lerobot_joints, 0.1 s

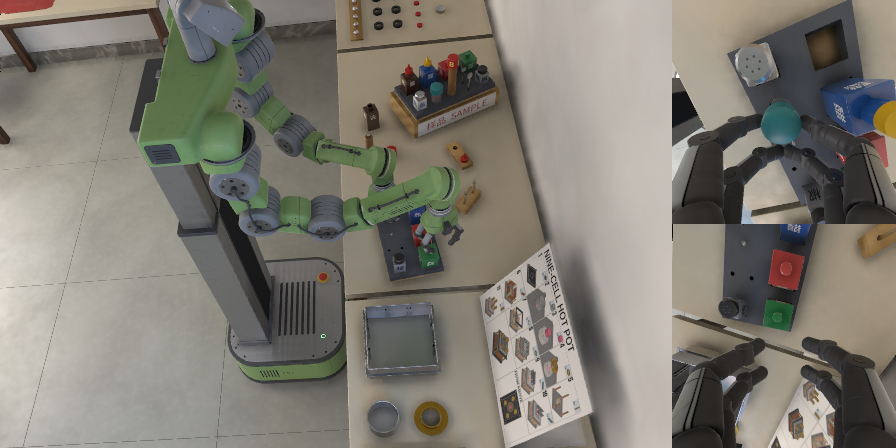R joints 0 7 52 59 108 162 85, 552 -198 169, 0 0 -100, 93 37 0, 40, tips 19 -28 146, 18 28 147, -18 28 146, -18 -28 146. L joints -35 -13 55 65 49 -135 -109, 418 -33 74, 3 2 -100, 97 -25 3, 36, tips 19 23 144, 18 -29 144, -18 -6 140, -18 6 140. Torso joints 748. Base. Camera 424 -1126 1612, -9 57 -82, 99 -1 -11
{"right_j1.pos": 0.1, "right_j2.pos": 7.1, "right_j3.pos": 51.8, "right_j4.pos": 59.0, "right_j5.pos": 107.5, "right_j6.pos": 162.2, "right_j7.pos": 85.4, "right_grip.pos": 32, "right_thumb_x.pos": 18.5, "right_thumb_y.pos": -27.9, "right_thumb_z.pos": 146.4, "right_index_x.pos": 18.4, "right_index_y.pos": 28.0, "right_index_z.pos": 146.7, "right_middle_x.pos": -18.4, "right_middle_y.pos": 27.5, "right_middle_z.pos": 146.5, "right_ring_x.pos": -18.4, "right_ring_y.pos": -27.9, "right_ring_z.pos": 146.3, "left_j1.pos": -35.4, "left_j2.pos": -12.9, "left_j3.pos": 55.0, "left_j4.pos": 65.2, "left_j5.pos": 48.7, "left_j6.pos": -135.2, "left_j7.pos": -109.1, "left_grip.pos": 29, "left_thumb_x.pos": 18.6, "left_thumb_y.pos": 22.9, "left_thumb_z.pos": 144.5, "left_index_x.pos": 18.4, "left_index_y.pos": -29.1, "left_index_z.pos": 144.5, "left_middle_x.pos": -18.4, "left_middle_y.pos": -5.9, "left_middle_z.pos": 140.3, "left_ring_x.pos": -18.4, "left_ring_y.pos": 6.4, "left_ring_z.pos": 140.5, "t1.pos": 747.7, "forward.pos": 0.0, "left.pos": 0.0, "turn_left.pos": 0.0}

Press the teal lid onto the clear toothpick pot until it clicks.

{"right_j1.pos": 0.1, "right_j2.pos": 6.7, "right_j3.pos": 52.3, "right_j4.pos": 59.0, "right_j5.pos": 107.3, "right_j6.pos": 162.3, "right_j7.pos": 85.3, "right_grip.pos": 32, "right_thumb_x.pos": 18.3, "right_thumb_y.pos": -27.6, "right_thumb_z.pos": 146.4, "right_index_x.pos": 18.4, "right_index_y.pos": 28.1, "right_index_z.pos": 146.7, "right_middle_x.pos": -18.4, "right_middle_y.pos": 27.9, "right_middle_z.pos": 146.5, "right_ring_x.pos": -18.4, "right_ring_y.pos": -28.1, "right_ring_z.pos": 146.2, "left_j1.pos": -35.2, "left_j2.pos": -13.6, "left_j3.pos": 55.8, "left_j4.pos": 65.7, "left_j5.pos": 49.3, "left_j6.pos": -135.5, "left_j7.pos": -108.9, "left_grip.pos": 29, "left_thumb_x.pos": 18.6, "left_thumb_y.pos": 23.7, "left_thumb_z.pos": 144.4, "left_index_x.pos": 18.4, "left_index_y.pos": -30.0, "left_index_z.pos": 144.4, "left_middle_x.pos": -18.4, "left_middle_y.pos": -6.1, "left_middle_z.pos": 139.8, "left_ring_x.pos": -18.4, "left_ring_y.pos": 6.4, "left_ring_z.pos": 139.8, "t1.pos": 747.9, "forward.pos": 0.1, "left.pos": 0.0, "turn_left.pos": 0.0}
